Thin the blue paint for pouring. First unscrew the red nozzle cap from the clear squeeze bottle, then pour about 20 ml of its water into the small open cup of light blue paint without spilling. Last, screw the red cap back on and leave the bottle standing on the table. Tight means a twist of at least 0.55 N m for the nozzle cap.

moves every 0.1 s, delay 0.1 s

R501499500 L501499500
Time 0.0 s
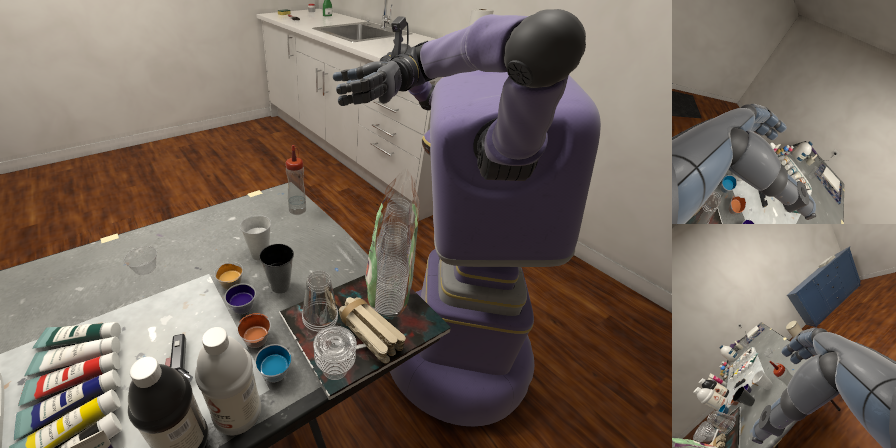C537 R525588539485527405403513519082t517489604i526592607m507592607e594624616 L504553418402516490490500600083t517511604i526408607m507408607e569529381

R502495500e501496500 L502496500e505493504
R503488499e503486501 L503488499e515479510
R503479499500500501500e505477501 L505479499500500501500e520468513
R503474500e505473500 L504474499e519465514
R501474500e503472499 L501474500e515467513
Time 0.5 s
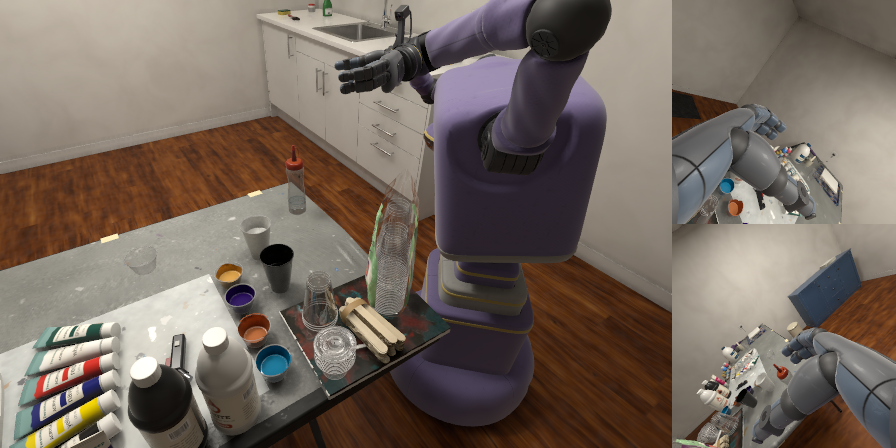C537 R525581539485527405403512519082t517489604i526592607m507592607e595619617 L505547417402515490490500600083t517511604i526408607m507408607e576521384

R499477500e503474499 L499477500e508472510
R499483500e505478499 L499483500e499477506
R499491500e506485499 L498491500500500499500e494484503
hold
hold
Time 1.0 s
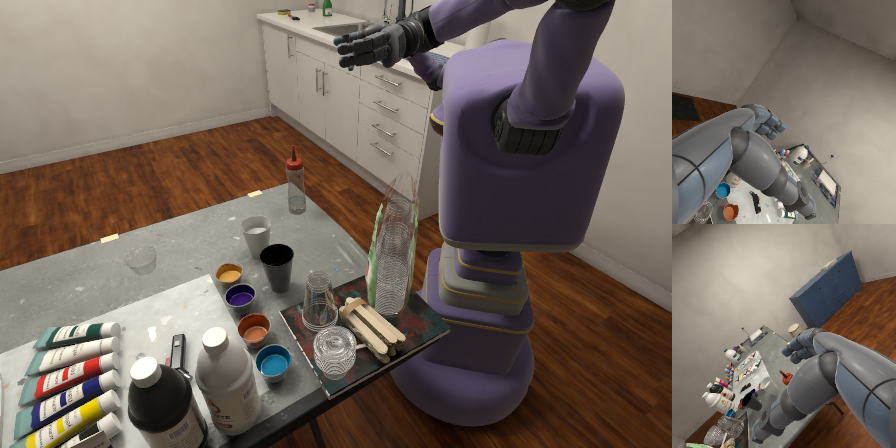C537 R525572539485527405403512519082t517489604i526592607m507592607e598606617 L504538418402516490490500600083t517511604i526408607m507408607e579507388

R501499500500500499500
hold
hold
L501501497501501500500
L500505493503503498500e496511483
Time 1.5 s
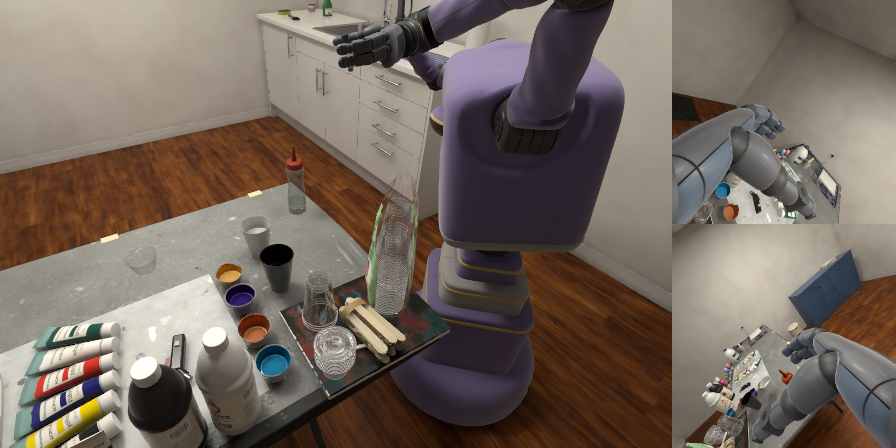C537 R525573539486527405403513519082t517489604i526592607m507592607e598605617 L504538418402516490490500600083t517511604i526408607m507408607e579507388

L498510487507506496500e498521468
L496516480510510495500
L495521475513512494500e512539452
L494525472515514492500e521546452
L494524473515514492500e519555454
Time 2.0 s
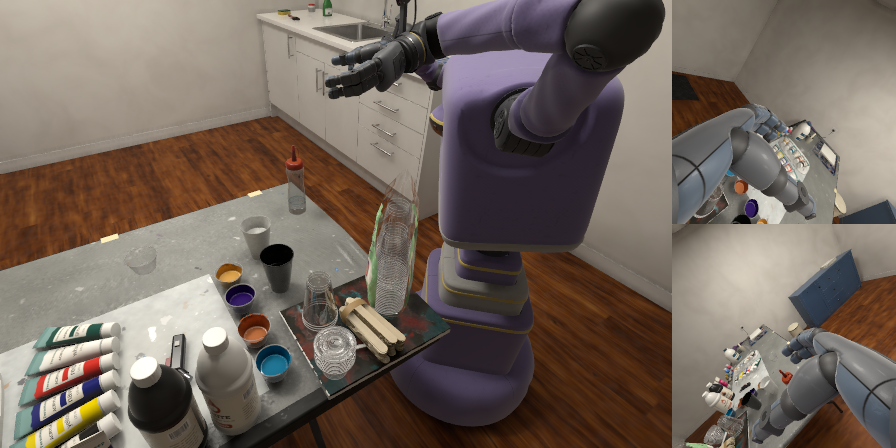C537 R525573539486527405403513519082t517489604i526592607m507592607e598605617 L501547409404526510506482598083t517511604i526408607m507408607e581521369

L495520478512512494500e510556463
L496516483509509495500e503551474
L497514486508507495500e505540483
L497514487507507496500e513527489
L497515485508508496500
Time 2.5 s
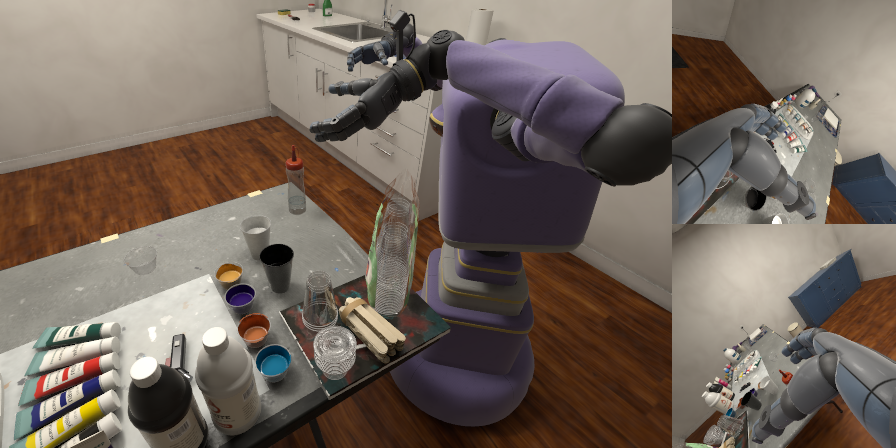C537 R524573539486527405403513519082t517489604i526592607m507592607e598605617 L498558400412532535522461589083t517511604i526408607m507408607e588549351

L496518481510510494500
L495523478512512492500
R501499500 L494524479514512491500
L493522486514511491500
L493519497511509490500
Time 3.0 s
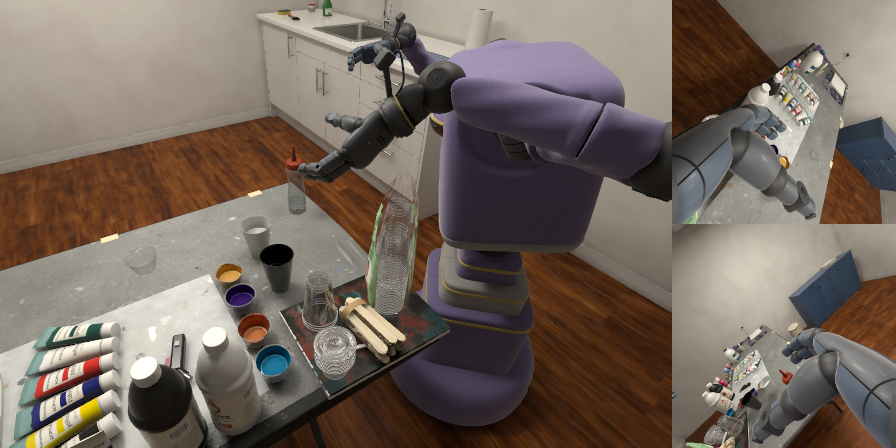C537 R525573539486527405403513519082t517489604i526592607m507592607e598606617 L495570390426531559532439573083t517511604i526408607m507408607e602553350

L496513512507505489500
L498506525504502489500
L499500530501499491500
L501496531499497493500
L501495530498496494500
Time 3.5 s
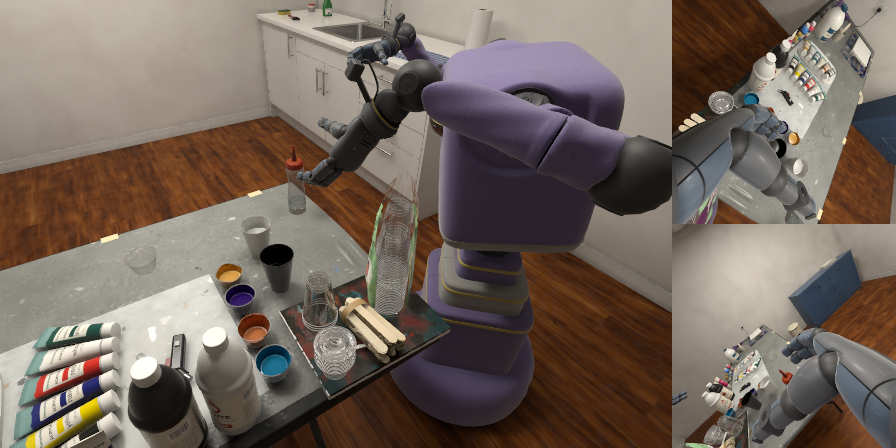C537 R525573539486527405403513519082t517489604i526592607m507592607e598606617 L493575400436538566524427565083t517511604i526408607m507408607e591557349

L501495526498496495500e437553507
L501496522499496495500e437552516
L502496521499496495500e443538523
L502495522499497495500e450524526
L501496524499497495500
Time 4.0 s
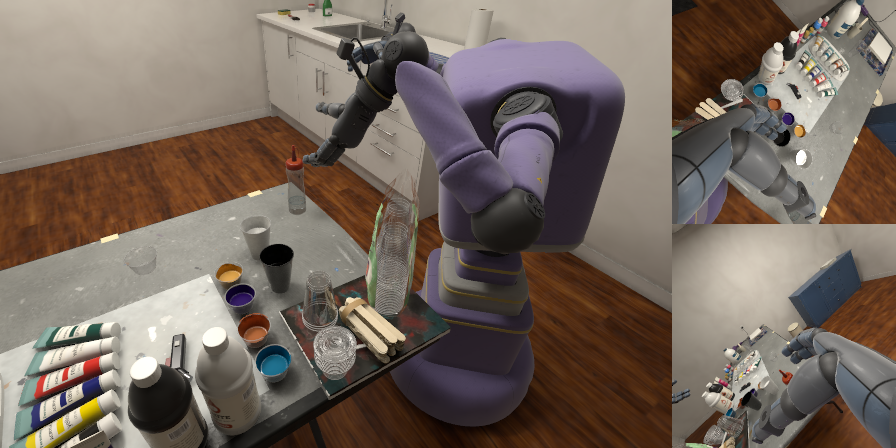C537 R524573538486527405403513519082t517489604i526592607m507592607e598605617 L493573414436547561512428568083t517511604i526408607m507408607e562578354

L501496528498496495500e458504529
L501495533497496494500e464487526
L501495536497496494500e472473522
L501500539497496495500e476470523
L501506542495495498500e475473528
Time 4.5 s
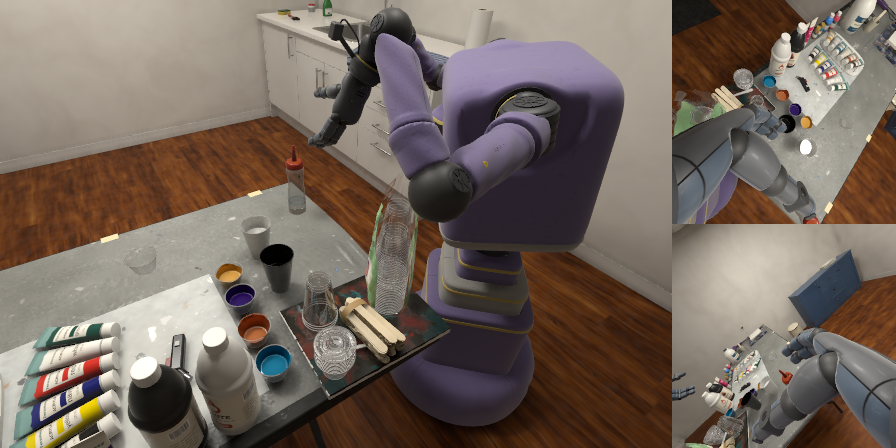C537 R525573539485527405403513519082t517489604i526592607m507592607e598605617 L493572431437556554499430572083t517511604i526408607m507408607e541576369

L500515542493496502500e478479527
L500524540492497507500e482483525
L500532536492498511500e485486523
L500538532491499514500e485489527
L499542531489499516500e482490534
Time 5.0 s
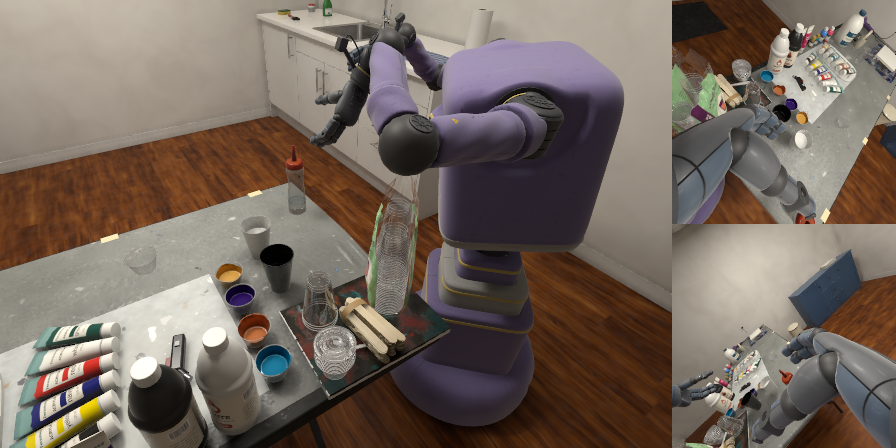C537 R525573539486527405403513519082t517489604i526592607m507592607e598605617 L492585452427555541501441581083t517511604i526408607m507408607e530564383

L499543531489499516500e480491544
L499543531489499516500e480493553
L499543531489499516500e482494561
L499543530490499516500e487498570
L498544529489499516500e493506576
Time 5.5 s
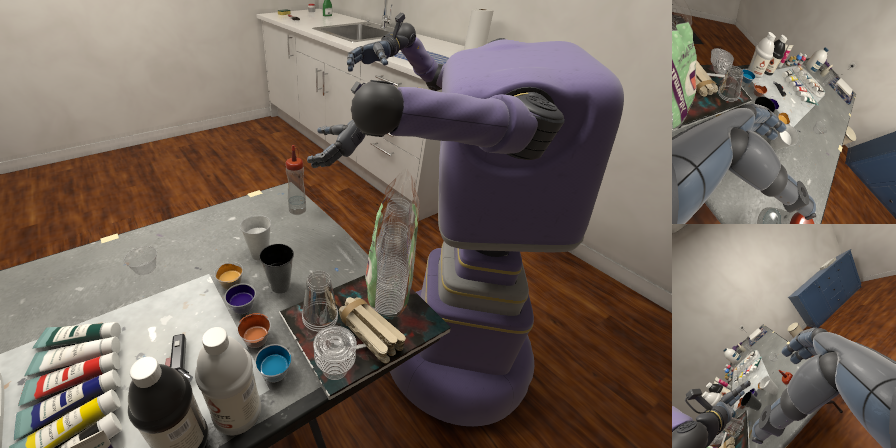C537 R525573539486527405403513519082t517489604i526592607m507592607e598605617 L490608469412536530516462591083t517511604i526408607m507408607e520559409

L498543529489499516500e498522572
L499542529490499516500
L499543529490499515500
L499540527490499514500e514544551
L499533522491499512500e517536542
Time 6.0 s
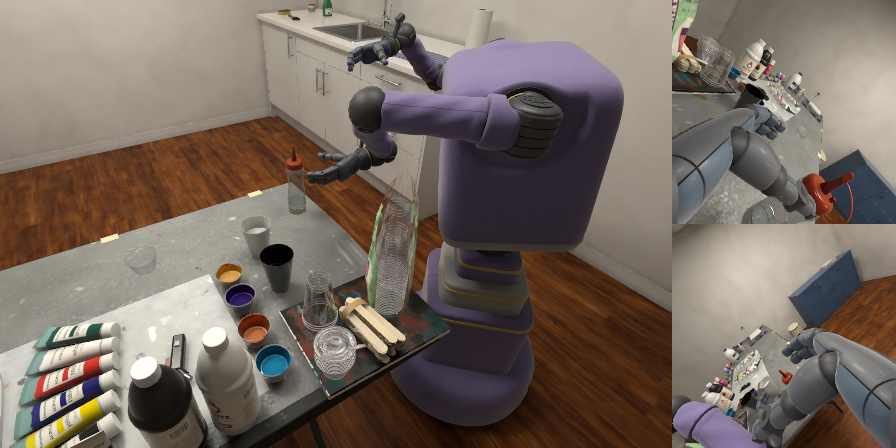C537 R525573539486527405403513519082t517489604i526592607m507592607e598605617 L489631485404513523522487597083t517511604i526408607m507408607e520574446

L499525518493499510500e518531533
L500518512496500507500
L500511507498500504500
L500505503498500502500
hold
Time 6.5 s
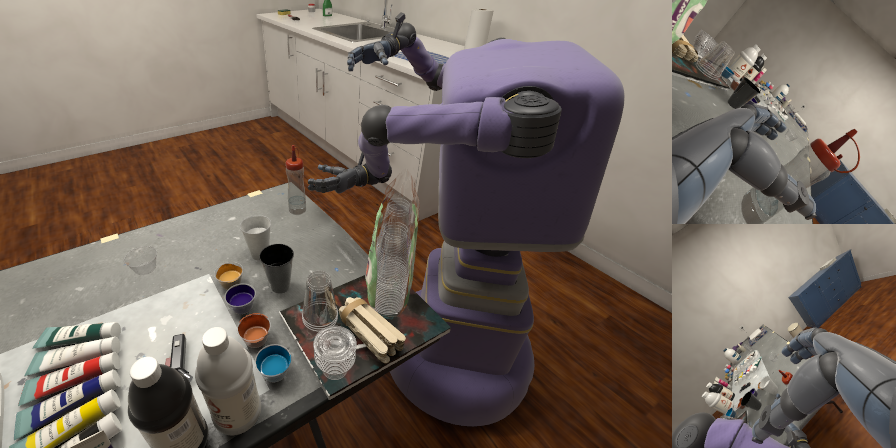C537 R525573539485527405403513519082t517489604i526592607m507592607e598605617 L488642494402500522522500598083t517511604i526408607m507408607e528589462

L501499498500500500500
hold
L500500499
L498502499
L496506499e501510497
L492512499e502518495
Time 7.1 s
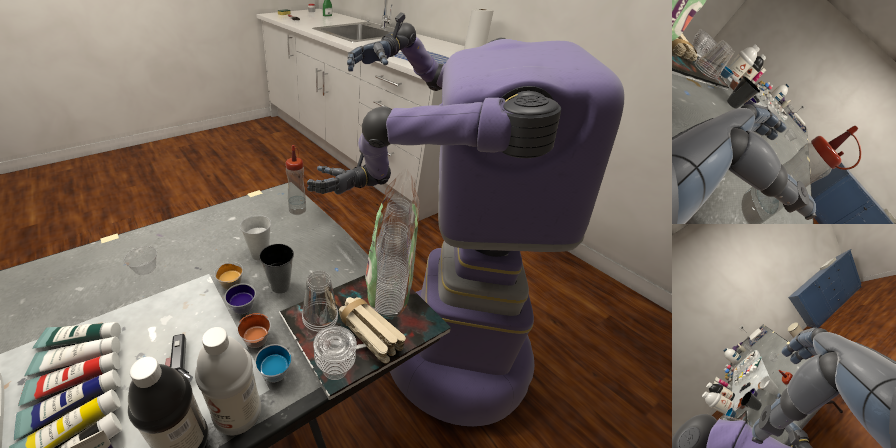C537 R525573539486527405403513519082t517489604i526592607m507592607e598605617 L487643494402500522522500598083t517511604i526408607m507408607e529590462

L488518499e504524494
L484520500e506528494
L481520501e509530495
L479517502e511527497
L477512502e512523500
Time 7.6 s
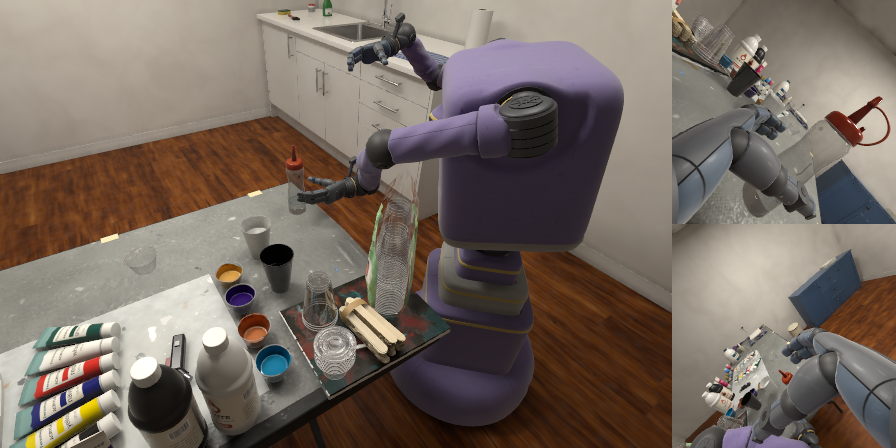C537 R525573539486527405403513519082t517489604i526592607m507592607e598605617 L479654495402500522522500598083t517511604i526408607m507408607e532603460

L477505503e511517503
L478501503
L482500503
L487499502
L492499501
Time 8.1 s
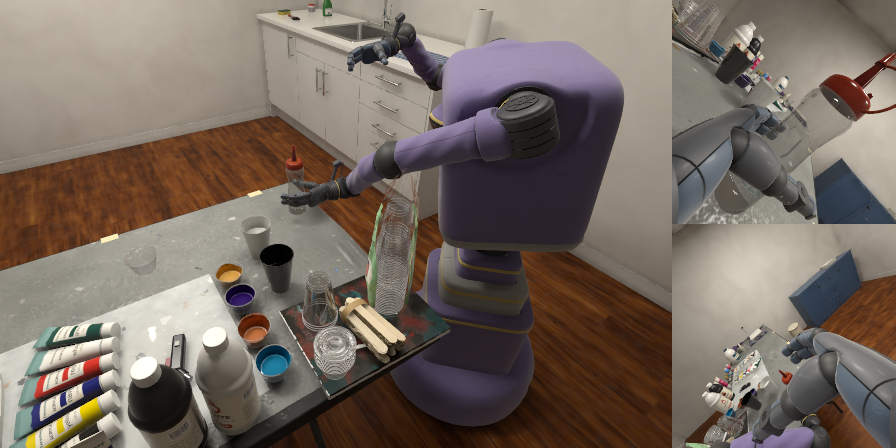C537 R525573539486527405403513519082t517489604i526592607m507592607e598605617 L467657497402500522522500598083t517511604i526408607m507408607e538612462

L496498500
L499498499
hold
hold
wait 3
L502497497
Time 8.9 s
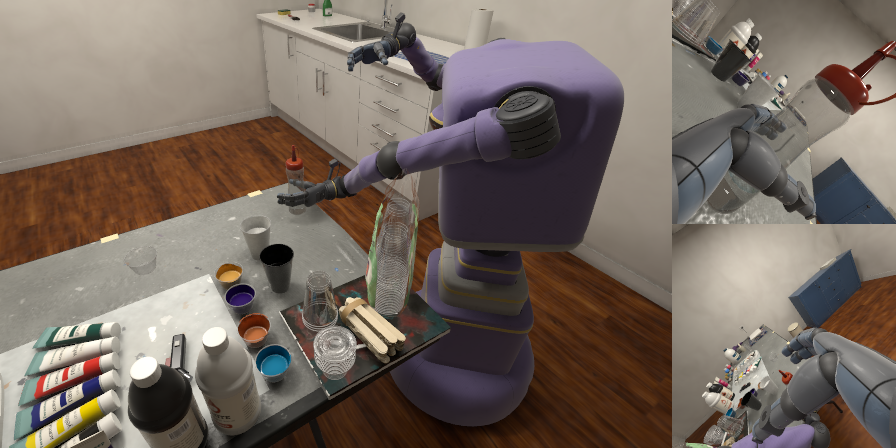C537 R525573539486527405403513519082t517489604i526592607m507592607e598605617 L465657498402500522522500598083t517511604i526408607m507408607e540613463

hold
hold
Lt500499500i500501500m500501500
Lt500496501i500505500m500505500
hold
Lt500492501i500505500m500505500
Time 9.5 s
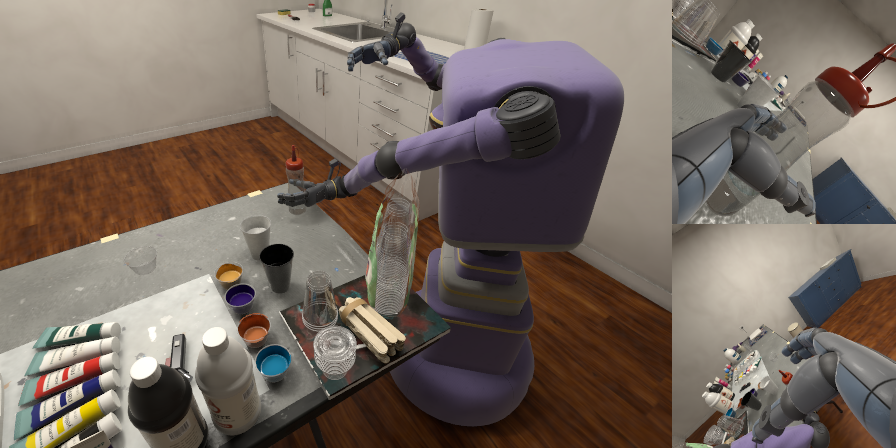C537 R525573539486527405403513519082t517489604i526592607m507592607e598605617 L465657497402500522522500598082t517509605i526411607m507411607e539612463

Lt500493501i500505500m500505500
Lt500494500i500505500m500505500
Lt500495500i500505500m500505500
Lt500496500i500505500m500505500
Lt500495500i500505500m500505500
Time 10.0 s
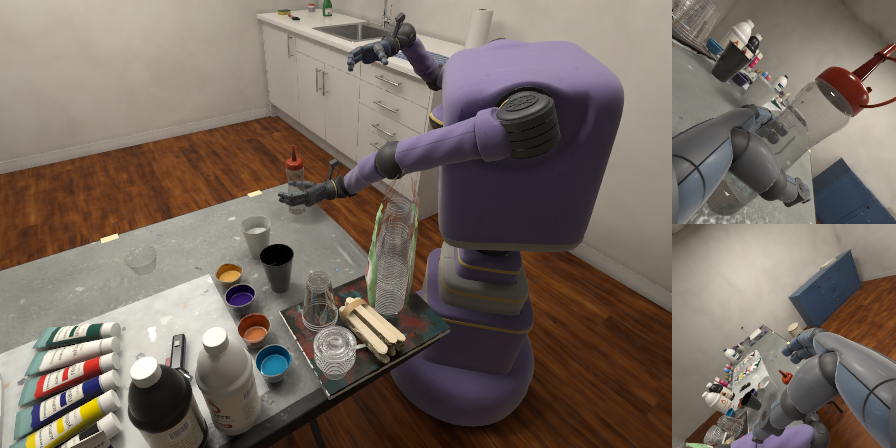C537 R525573539486527405403513519082t517489604i526592607m507592607e598605617 L465657497402500522522500598065t517499606i526418607m507418607e539612463

Lt500495500i500505500m500505500
Lt500495500i500505500m500505500
Lt500496500i500505500m500505500
Lt500496500i500505500m500505500
Lt500496500i500505500m500505500
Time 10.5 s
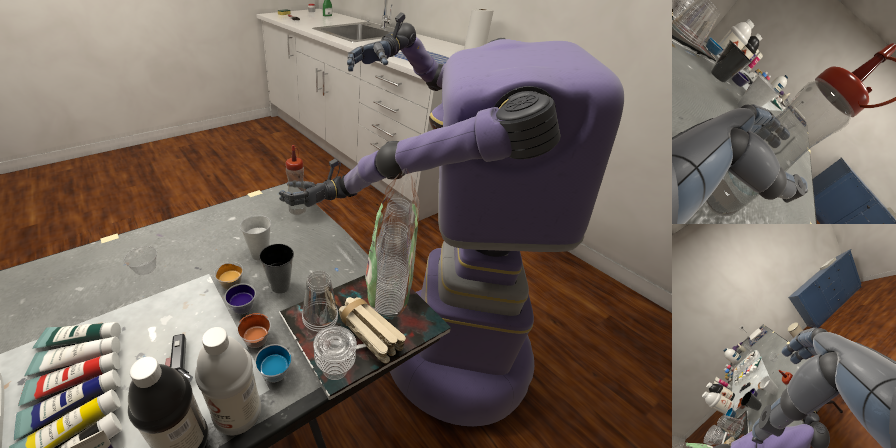C537 R525573539486527405403513519082t517489604i526592607m507592607e598605617 L465657497402500522522500598051t517493606i526426607m507426607e539612463

Lt500496500i500505500m500505500
Lt500496500i500505500m500505500
Lt500501500i500505500m500505500
Li500505500m500505500
Li500505500m500505500
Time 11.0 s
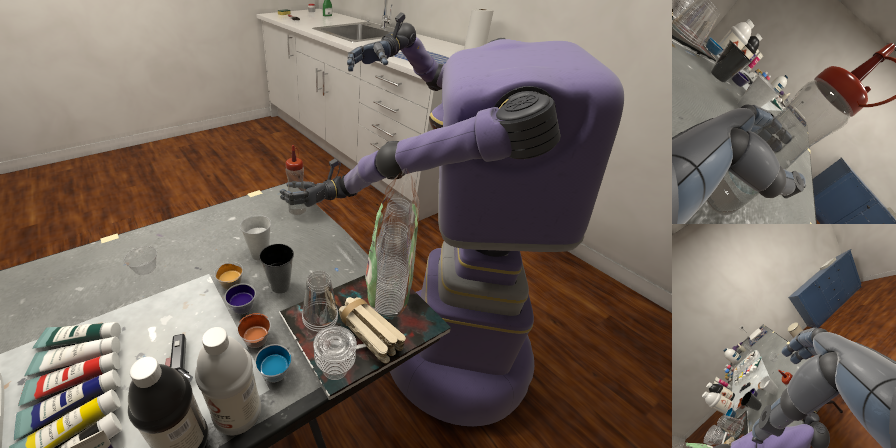C537 R525573539486527405403513519082t517489604i526592607m507592607e598605617 L465657497402500522522500598040t517489606i526433607m507433607e539612463

Li500505500m500505500
Li500505500m500505500
Li500505500m500505500
Li500505500m500505500
Li500505500m500505500
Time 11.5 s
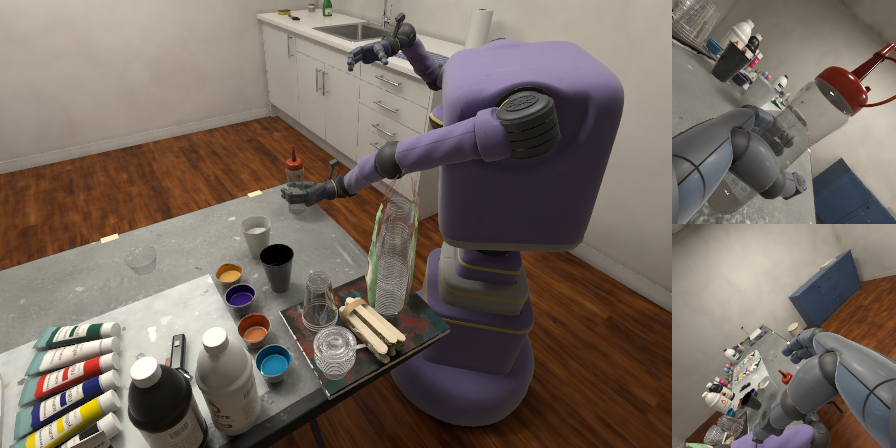C537 R525573539486527405403513519082t517489604i526592607m507592607e598605617 L465657497402500522522500598034t517491606i526441607m507441607e539612463

Li500505500m500505500
Li500505500m500501500
Li500505500m500499500
Li500506500
hold
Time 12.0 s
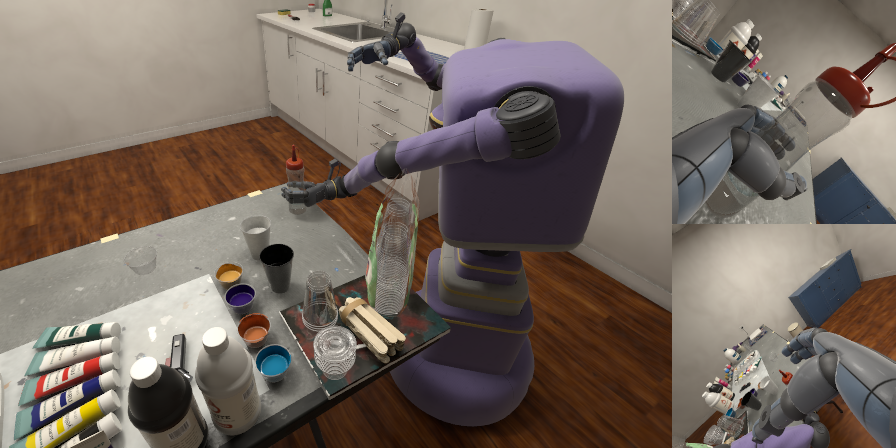C537 R525573539486527405403513519082t517489604i526592607m507592607e598605617 L465657497402500522522500598030t517492606i526446607m507446607e539612463

hold
Li500506500
hold
Li500504499
Lt501474496i500515493m500509496
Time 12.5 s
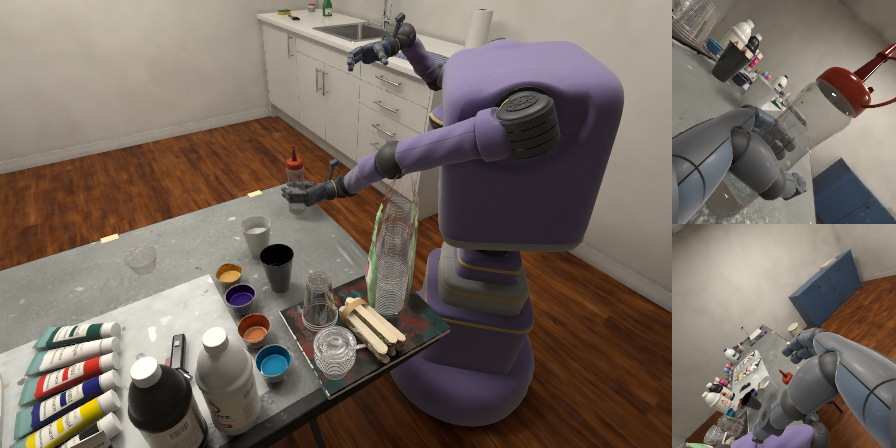C537 R525573539486527405403513519082t517489604i526592607m507592607e598605617 L465657497402500522522500598030t517492606i526447607m507447607e539612463

Lt504456485i500526484m500516492
Lt506449475i500532477m500519490
Lt504459479m500516491
Lt503466484i500527481
Lt502470486i500525482m500512494
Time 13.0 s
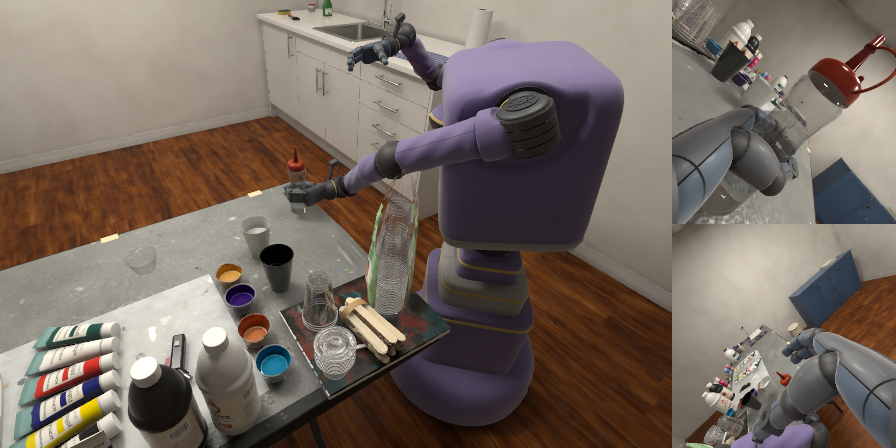C537 R525573539486527405403513519082t517489604i526592607m507592607e598605617 L465657497402500522522500598001t520471600i526455602m507455602e539612463

Lt502469486i500524483
hold
Lt501468484i500522485m500509496
Rt500501500i500499500m500499500
R501498499500501498500t500506502i500495501m500498501 L502496498
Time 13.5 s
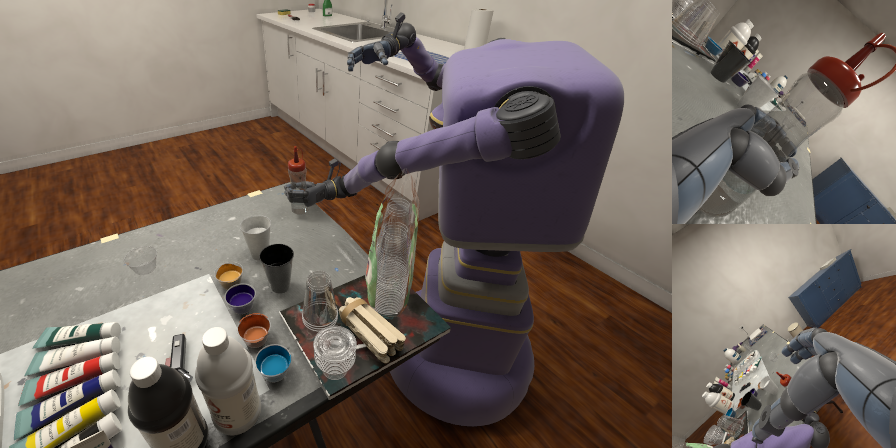C537 R525573539486527405403513519082t517489604i526592607m507592607e598605617 L465657497402500522522500598000t520473601i526457602m507457602e539612463

R500496500501503495500t500525504i500482502m500490502 L502494498
R499492501501507491500t500512503i500494501m500497501 L501488499
R499489502501510485500t501524501i500485500m500494500 L501482499
R498486503501513479500t500489497i500504498m500504498 L501476500499501500500
R497483504501516474500t500486497 L502470502
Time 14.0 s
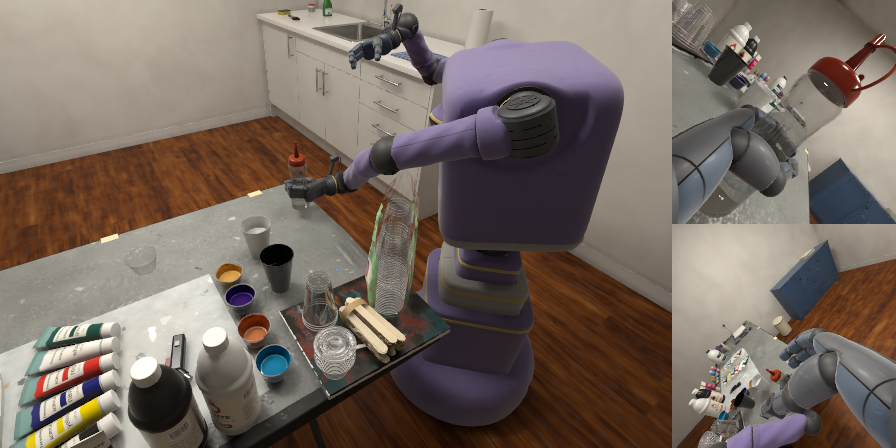C537 R524570540480531407410530530054t517511608i526581608m507581608e594600617 L465652497403500522522500597000t519473601i526457602m507457602e535608461

R496480505502519470500 L504465505498502501500e485476491
R496480506502520468500t500492499 L507461508497504501500e485475490
R496480505501520468500e469454484 L508459510496505500500
R497480505501521468500e481445488 L509456512496505500500
R498481504501522469500e491441490 L510455512495506501500
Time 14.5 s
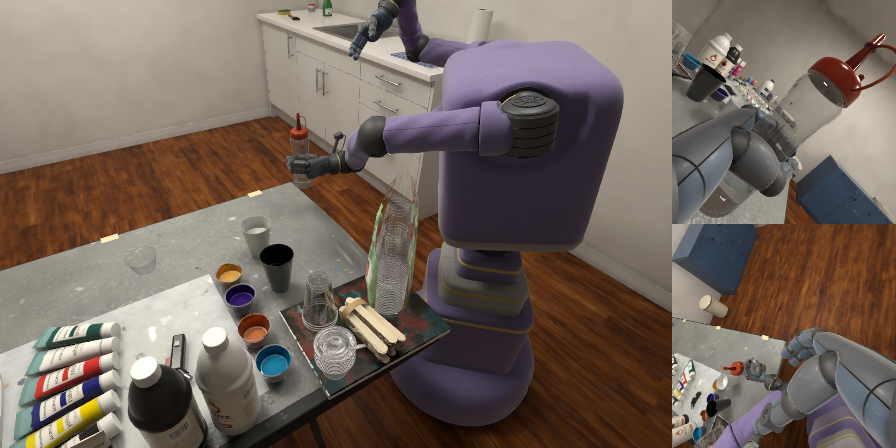C537 R521561544471548417456571556078t517493605i526587606m507587606e575579611 L468632502404501529529506596000t519473601i526457602m507457602e526593456

R498482501500523471500e496444488 L511456513495506501500t500467484e493472495
R499483498498524473500e499448485 L510455513495506501500e495473495
R500485496497525474500e501453484 L510457513495506501500e496474495
R501486495497527474500e503455481 L511455514495506501500e498472496
R502487494497528474500e503459478 L511456513495506500500e499472496
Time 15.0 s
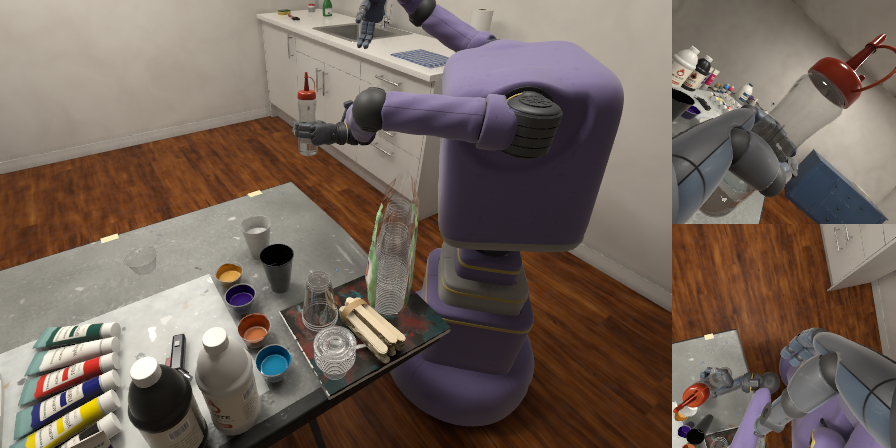C537 R520553544467563430525578557078t517493605i526587606m507587606e574549605 L473609510408503539539515591000t518473601i526457602m507457602e523576453

R503487493497528475500e501465476 L510455513495506501500e501472495
R502488492497528475500e494477476 L511456513495506501500e501475496
R501488492496528475500e489488477 L513460512494507501500e502475495
R501489492496528475500 L516466511493508501500e502476493
R502489492497527475500 L522476508492510501500e503477494
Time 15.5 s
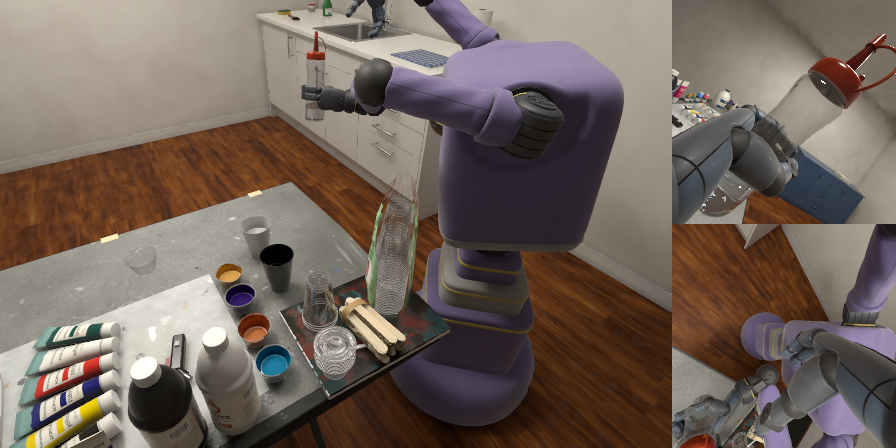C537 R520547541466575443581553522078t517493605i526587606m507587606e573532593 L480586517414507550550525583000t518473601i526457602m507457602e523561451

R502488492497528474500 L528484506490511501500e505474495
R501490492496528476500e492500489 L533495503489512501500e507474498
R501493492496527477500e492504493 L537503500488513502500e507479499
R501497493496524480500e494506498 L535507499489513502500
R499500493497520483500 L530509499490511501500
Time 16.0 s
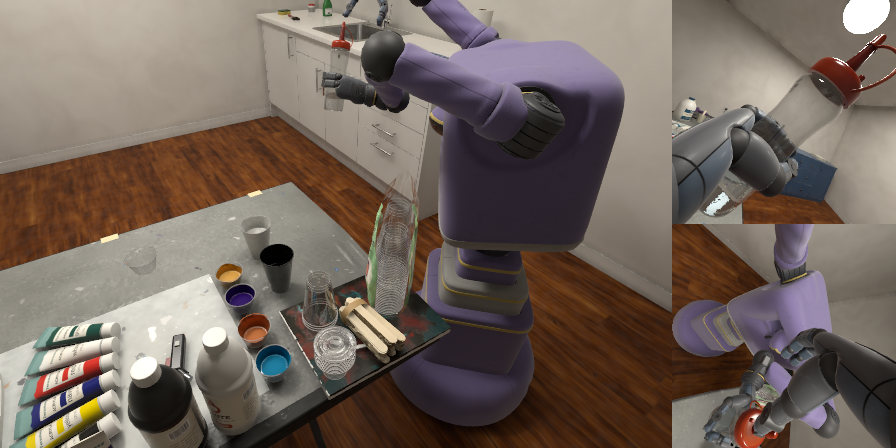C537 R520542538477585452596510473078t517493605i526587606m507587606e568532586 L497583520426517566566542563000t518473601i526457602m507457602e526548449

R499500494498515488500 L522505499493508500500
R501502495498510493500 L516503499495505500500
R501502497499506497500 L509501499497503501500t500467484i500521485m500508497
L504500499
R501499499500501500500 L501499499500500500500
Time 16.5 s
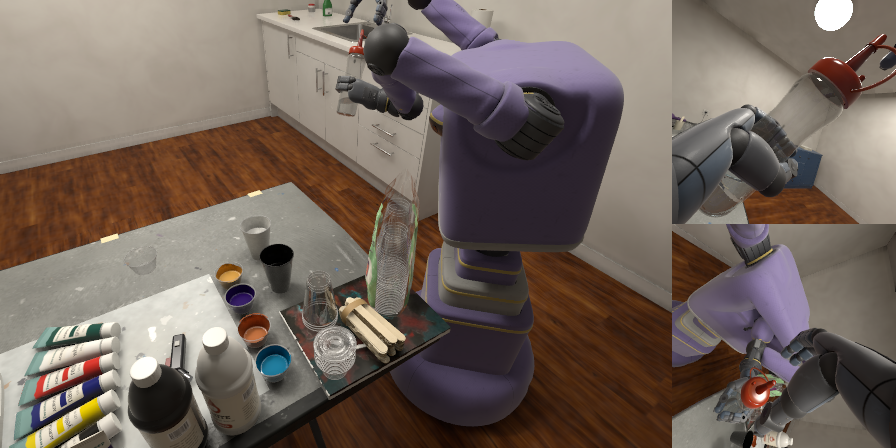C537 R520543536481587454588494453078t517493605i526587606m507587606e568534588 L506586520434523572572548550000t518473601i526457602m507457602e527544448

R502499499
Lm500507498
hold
hold
hold
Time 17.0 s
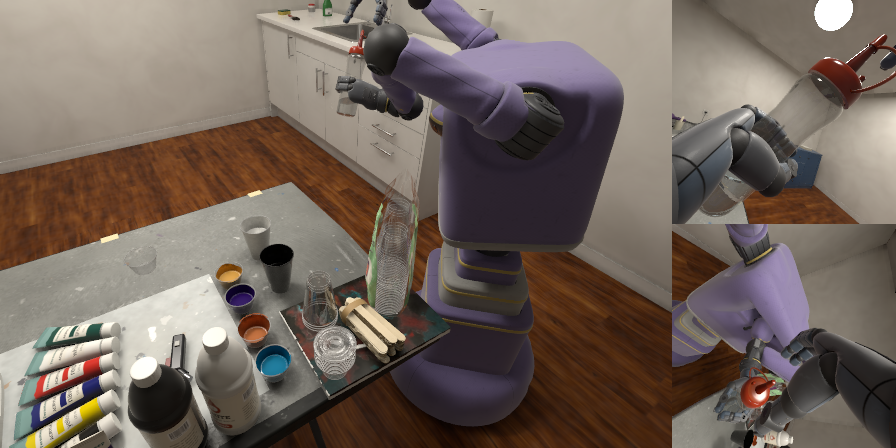C537 R520544536481587454588494452078t517493605i526587606m507587606e568534588 L506586520434523571572548550000t518473601i526457602m507457602e527544449

R502498498 L501499500
R503498498
hold
hold
hold
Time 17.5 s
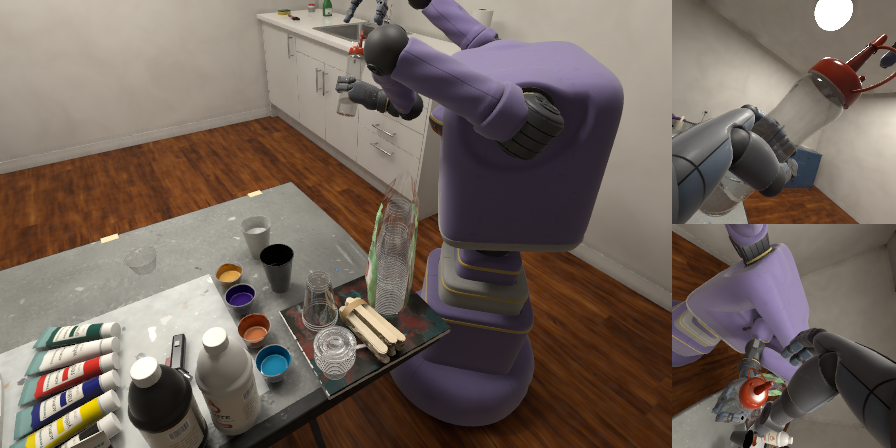C537 R520543536481587454588494452078t517493605i526587606m507587606e568534588 L506586520434523571572548551000t518473601i526457602m507457602e527545449

R501502497t500505501i500496500m500497500
R500507494t500523503i500483501m500491501
R500513491t500508502i500493501m500496501
R499518488t501526499i500481499m500490500
R499521487t500491497i500505499m500505499
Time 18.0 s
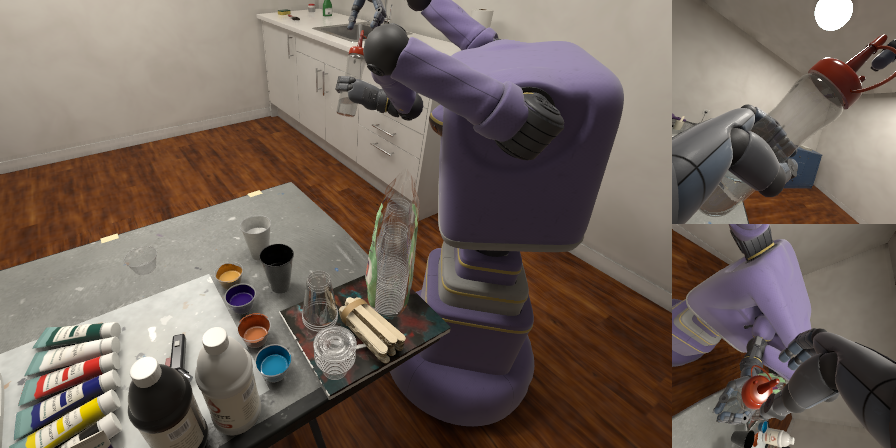C537 R520548533481587454588494452056t517506608i526578607m507578607e568535589 L506586520434523571572548551000t518473601i526457602m507457602e527545449

R499521486t500488497i500506499m500506499
R498519488
R498517489
R499513491
R499511493t500499500
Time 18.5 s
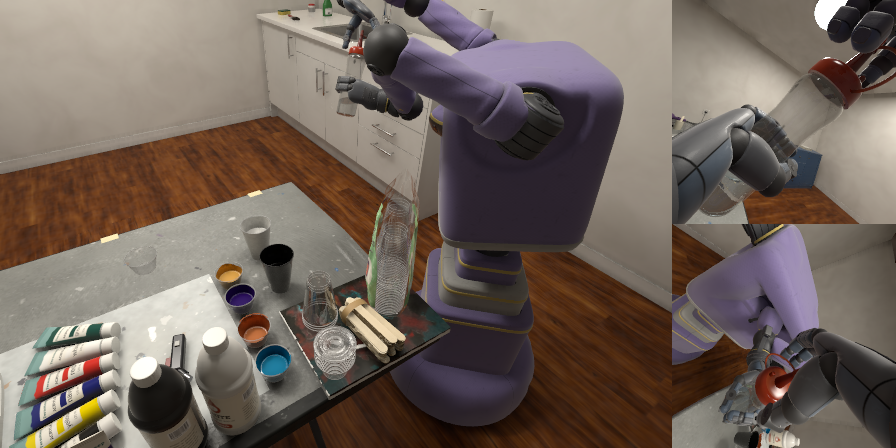C537 R518559527481587454587494452069t517498605i526583606m507583606e565539589 L505586520434523571572548551000t518473601i526457602m507457602e527545449

R500507495
R500504496 Lt500467483
hold
hold
hold
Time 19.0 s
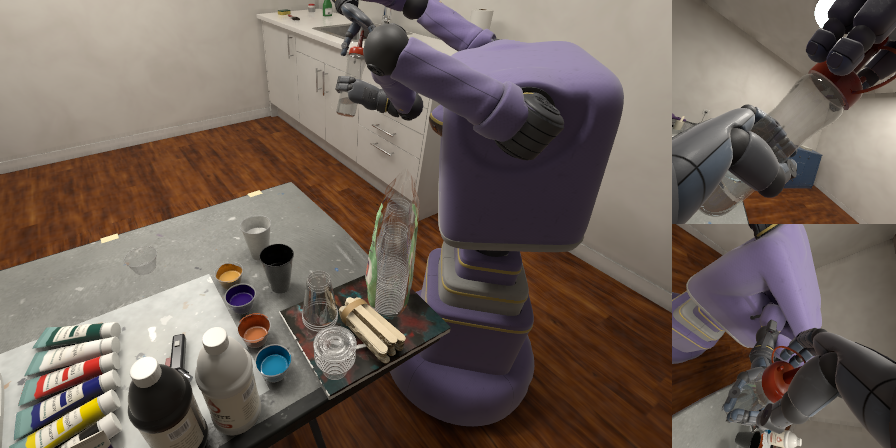C537 R517562525481587454588494452069t517497605i526583606m507583606e564541589 L505586520434523571572548551000t517473601i526457602m507457602e527545449

Rt500505500i500494500m500494500
hold
Rt500505500
Rt500505500i500495500m500495500
Rt500505500i500495500m500495500
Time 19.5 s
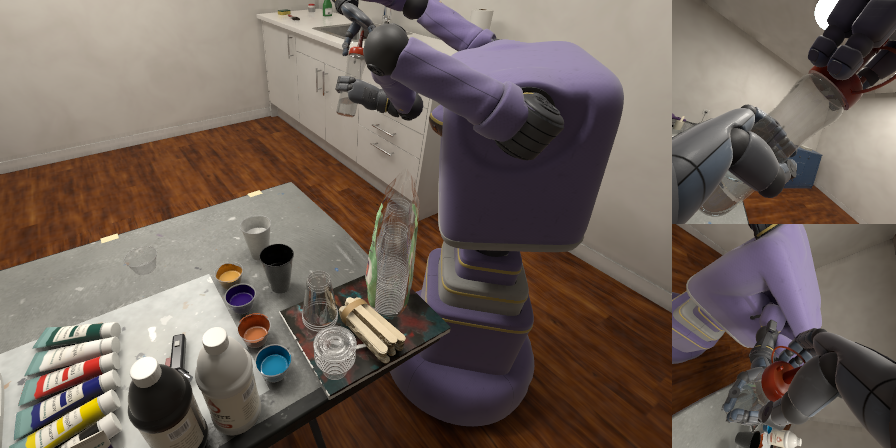C537 R517562525481587454588494452058t517503606i526577606m507577606e564541589 L505586520434523571572548551000t517473601i526457602m507457602e527545449

Rt500505500i500495500m500495500 Lm500506498
Rt500505500i500495500m500495500
Rt500504500i500495500m500499500
Rt500504500i500495500m500501500
Rt500504500i500495500
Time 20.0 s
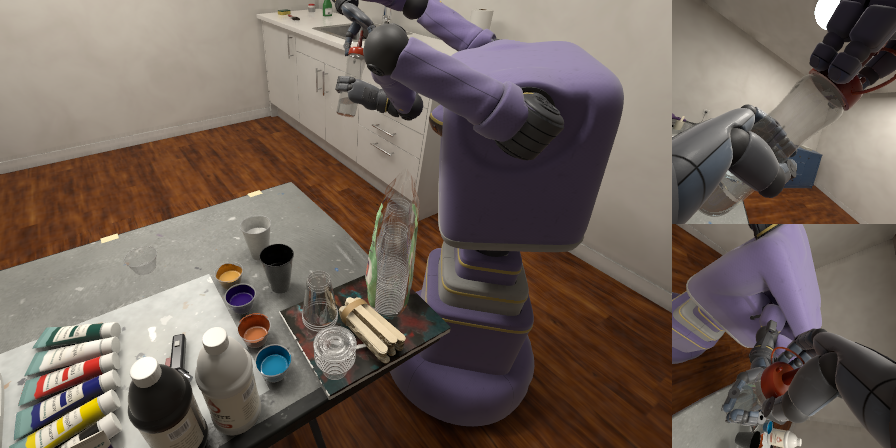C537 R517562525481587454588494452046t517509606i526571606m507571606e564541589 L505586520434523571572548551000t517473601i526457602m507457602e527545449

Rt500499500
hold
hold
hold
Rt500501500i500499500m500499500
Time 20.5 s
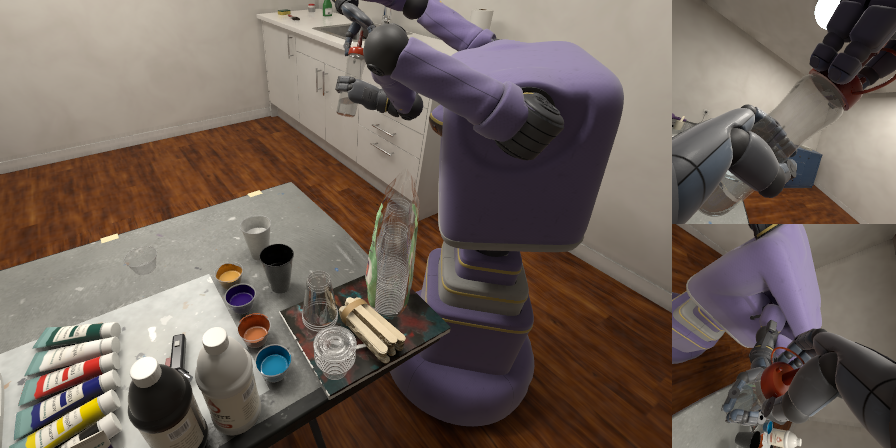C537 R517562525481587454588494452047t517509606i526571607m507571607e564541589 L505586520434523571572548551000t517473601i526457602m507457602e527545449

Rt501521497i500486497m500492499
Rt503540488i500473491m500484497
Rt506551477i500464484m500479494
hold
Rt505550475i500462482m500477493
hold
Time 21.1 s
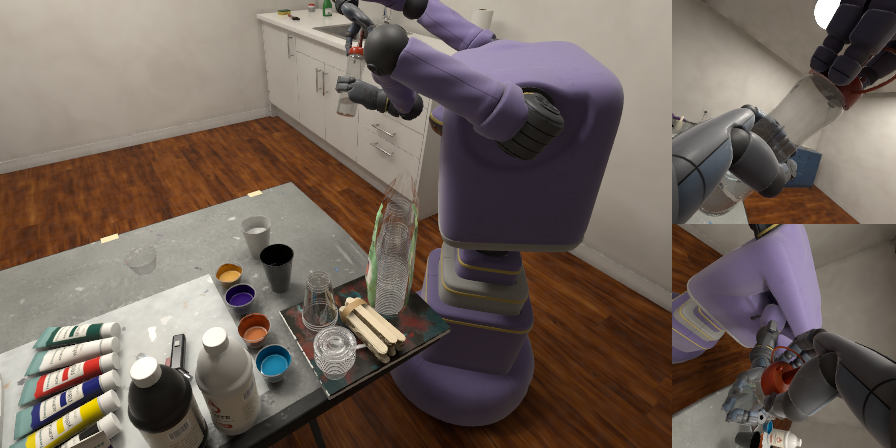C537 R517562525481587454588494452041t518513606i526570606m507570606e564541589 L506586520434523572572548550000t517473601i526457602m507457602e527545449

hold
hold
R502499499501497501500
R502499499502494503500
R501499499502491505500
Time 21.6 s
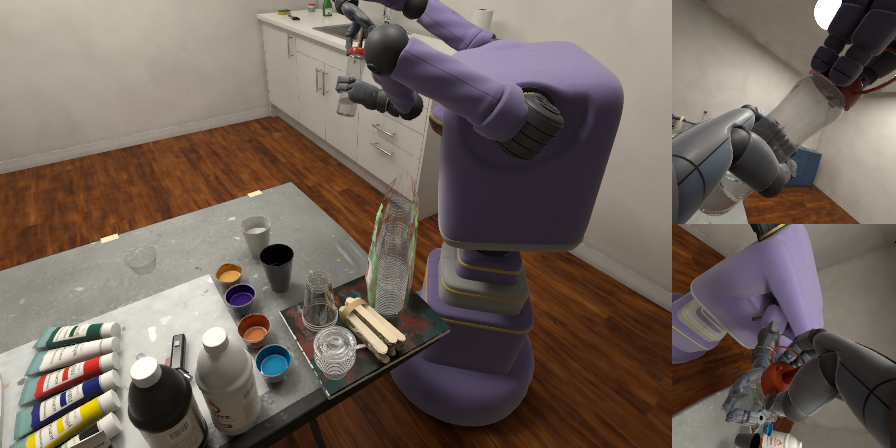C537 R517562525481587454589496455040t519513606i526569606m507570606e564540588 L506586520434523572572548550000t516473601i526457602m507457602e527544449

R501499500503488506500
R502499499503486507500
R502499499503486508500e495495488
R502499500503486508500
R502499500504485508500t496549475
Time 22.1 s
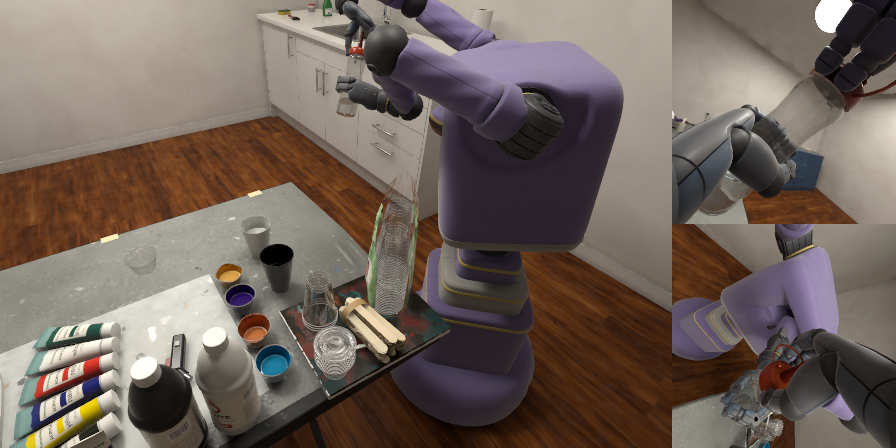C537 R517562525481587454597508475040t525513605i526569606m507569606e562539584 L505586520432523570570549552000t516473601i526457602m507457602e527545450

R501498500504485508500
R501499500504485508500 Lm500504499
R502498499504484508500
R502498500504484509500t491549476
R501498500504484509500t496552472i500460480m500474492
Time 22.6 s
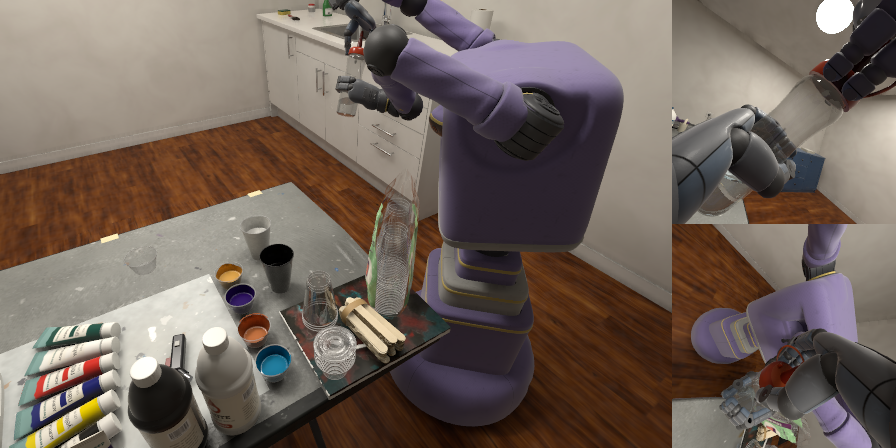C537 R517562525481587454598521500037t530514605i526568606m507567606e561537580 L505586520432522569569549553000t515472601i526458602m507458602e528545450

R501499500504484509500
R501499500504484509500
R501498500504485509500
R501498500503487508500t491552472i500462480m500476492
R501498500502490507500
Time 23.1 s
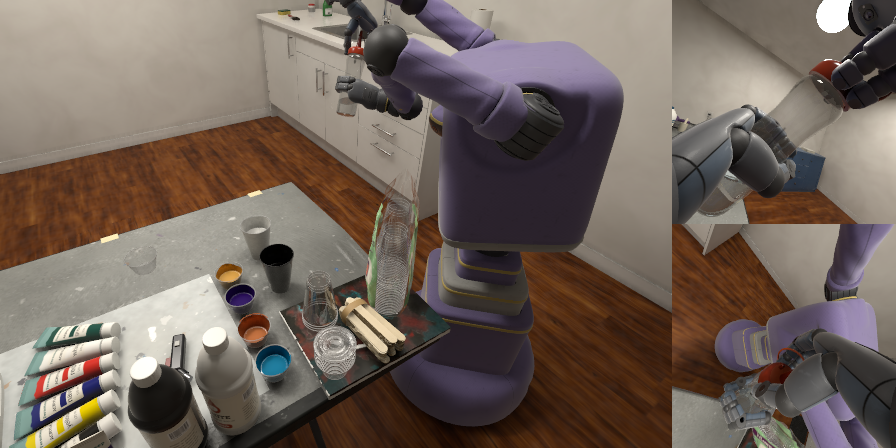C537 R517562525482587454591532526034t536515604i526565606m507565606e561536577 L505586520432522570570549553000t515472601i526458602m507458602e527545450

hold
hold
Rt491550474i500463481 Lt504467483
Rt490540486i500474490m500486497
Rt489511502i500499500m500506501
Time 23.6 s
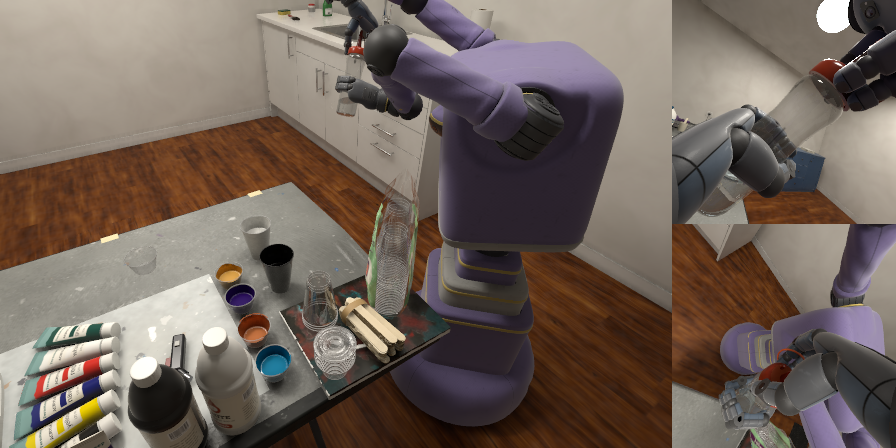C537 R518562525482587454588535531032t538517604i526565607m507565607e561535577 L505586520432522570570549553000t516472601i526458602m507458602e527545450

Rt482482503i500518500m500519500
Rt480476501i500521499m500521499
Rt480474498i500520498 L502498498500502499500
Rt490487497i500509498m500507499
Rt496497499i500501500m500501500
